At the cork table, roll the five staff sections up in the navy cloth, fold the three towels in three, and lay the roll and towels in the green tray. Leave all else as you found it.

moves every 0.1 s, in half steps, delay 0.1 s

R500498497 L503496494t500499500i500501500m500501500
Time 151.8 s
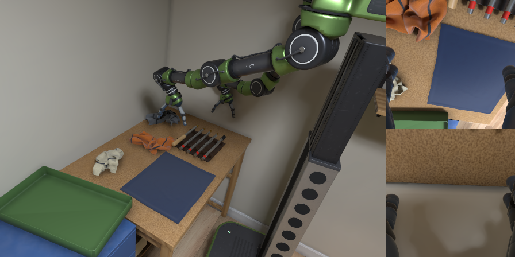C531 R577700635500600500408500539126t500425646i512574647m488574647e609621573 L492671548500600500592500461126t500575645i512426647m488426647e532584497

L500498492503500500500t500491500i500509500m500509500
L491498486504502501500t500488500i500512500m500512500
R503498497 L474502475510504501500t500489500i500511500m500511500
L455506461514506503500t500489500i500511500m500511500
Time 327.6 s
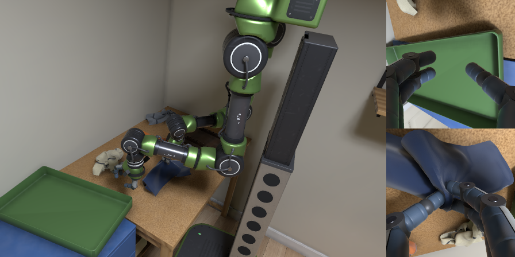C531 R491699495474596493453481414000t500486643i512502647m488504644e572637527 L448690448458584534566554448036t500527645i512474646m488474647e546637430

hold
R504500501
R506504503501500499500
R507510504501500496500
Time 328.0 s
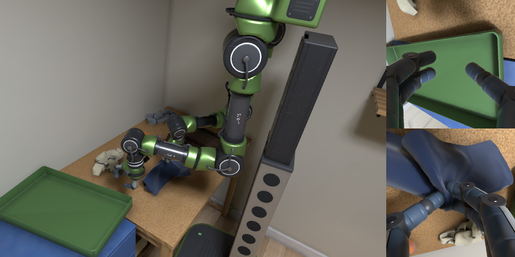C531 R491699495474596493453481414000t500486643i512502647m488504644e572637527 L448690448458584534566554448036t500527645i512474646m488474647e546637430

R509516506503500494500
R509520508504500493500
R510522510506502491500
R509522511504502490500
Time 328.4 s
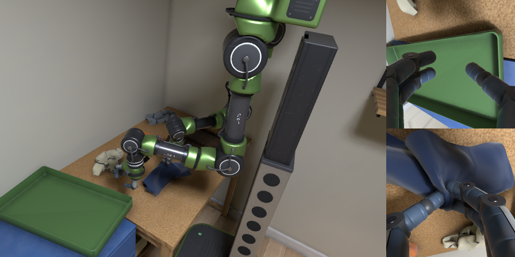C531 R492702496477597495452485413000t500486643i512502647m488504644e571637527 L448690448458584534566554448036t500527645i512474646m488474647e546637430

R509522511504502490500
R507522510504500490500
R507524510504500490500
R504524510503500489500
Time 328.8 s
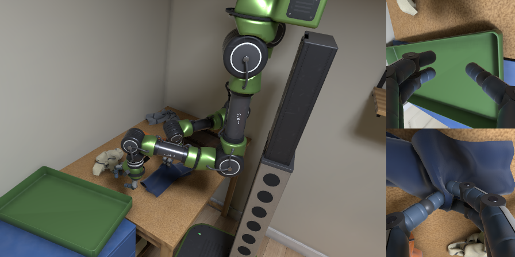C531 R493706498483599498451490414000t500486643i512502647m488504644e569637526 L448690448458584534566554448036t500527645i512474646m488474647e546637430

R504524510501500487500m500486493
R503524508501500487500
R499524507501500487500
R493524507501500487500
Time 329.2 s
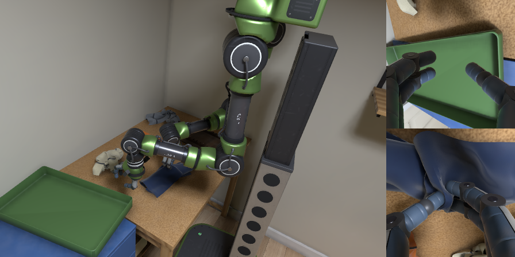C531 R494711500491600499450494414000t500486643i512502647m488504644e566636524 L448690448458584534566554448036t500527645i512474646m488474647e546637430

R489522509501500487500
R487518510501500490500
R487512510500500492500
R490508507500500494500
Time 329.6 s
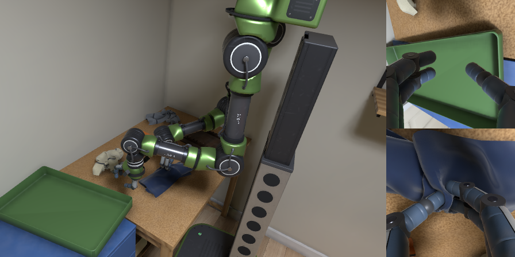C531 R492714501498600500449498414000t500485643i512502647m488504644e560635522 L448690448458584534566554448036t500527645i512474646m488474647e546637430

hold
R499502501501500499500
hold
hold
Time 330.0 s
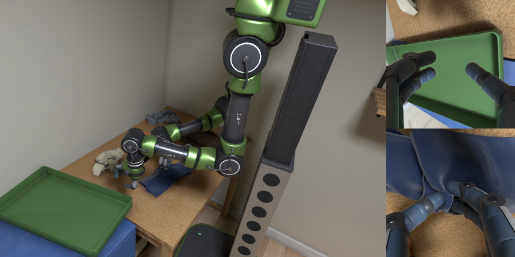C531 R490715502500600500449500414000t500485643i512502647m488504644e556634521 L448690448458584534566554448036t500527645i512474646m488474647e546637430

hold
hold
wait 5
R503500503
hold
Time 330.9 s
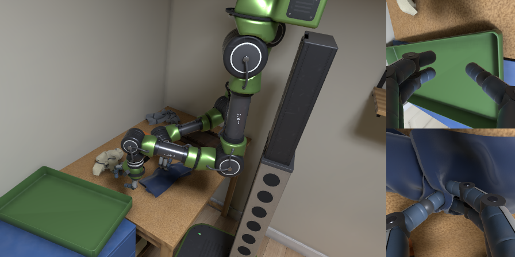C531 R490715502500600500449500414000t500485644i512502647m488504644e556634521 L448690448458584534566554448036t500527645i512474646m488474647e546637430

hold
Rt500519491i500481489m500489494
R503498500t500506497i500499496m500503499
Rt500488501i500521499m500521502
Rt500480502i500527499m500524502
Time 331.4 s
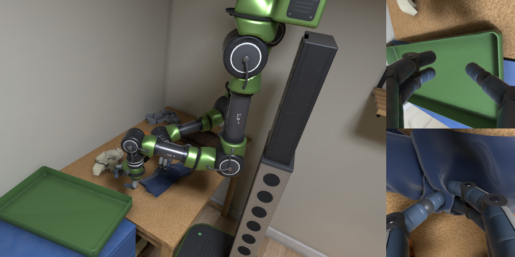C531 R491715502500600500449500414007t500484643i512507646m488511645e557634521 L448690448458584534566554448036t500527645i512474646m488474647e546637430

Rt500478503i500528500m500526502
Rt500488501i500517500m500515501
Rt500497500i500507500m500506500
hold
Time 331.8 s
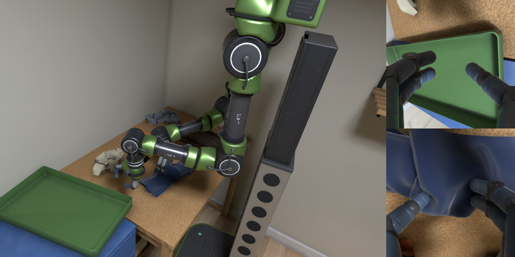C531 R491715502500600500449500414051t500465646i512533646m488533647e557634521 L448690448458584534566554448036t500527645i512474646m488474647e546637430

hold
R501496501
R500492503501500504500
R500486503501500507500
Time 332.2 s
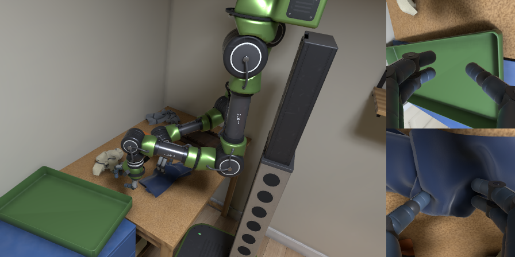C531 R490715502500600500449500414050t500466645i512533646m488533646e557634521 L448690448458584534566554448036t500527645i512474646m488474647e546637430

R500480503501500510500
R500476503500500511500
R500472503500500511500
R501470501501500513500
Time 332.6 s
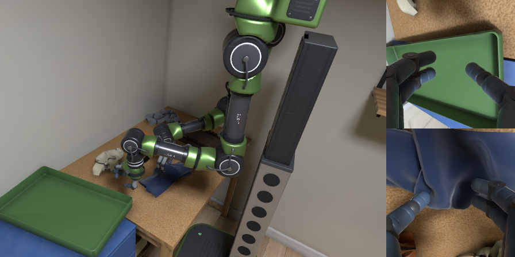C531 R490711502493600501449497414050t500466645i512533646m488533646e561635523 L448690448458584534566554448036t500527645i512474646m488474647e546637430

R501468501501500513500
R501470501500500511500
R501476501499500510500
R501482501500500508500
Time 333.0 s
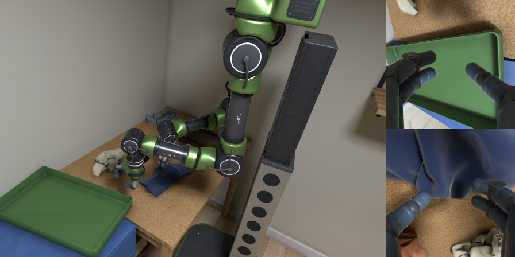C531 R490707502487599501450494414050t500466645i512533646m488533646e564636524 L448690448458584534566554448036t500527645i512474646m488474647e546637430

R503488500
hold
hold
hold
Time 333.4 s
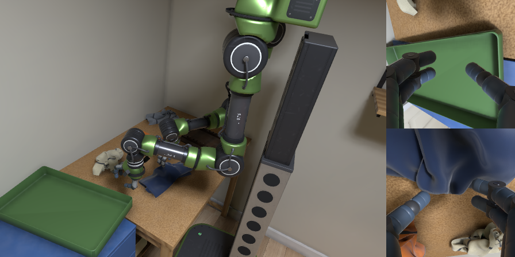C531 R490705502484599501450493414050t500466645i512533646m488533646e566636525 L448690448458584534566554448036t500527645i512474646m488474647e546637430

R504498504497500506500
R509496508494502509500
R516494515493510513500
R520492523494518514500
R524490527494524514500
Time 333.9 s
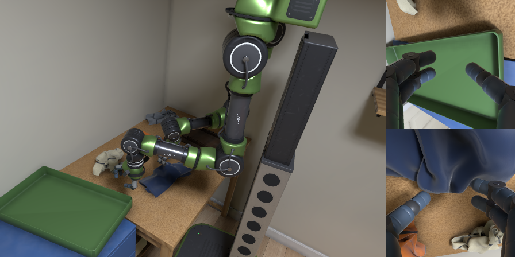C531 R490704503481598499449489415050t500466645i512533646m488533646e569637527 L448690447458584534566554448036t500527645i512474646m488474647e546637430

R527490530493528516500
R528490531492532514500
R528490531492534514500
R528490531493536513500
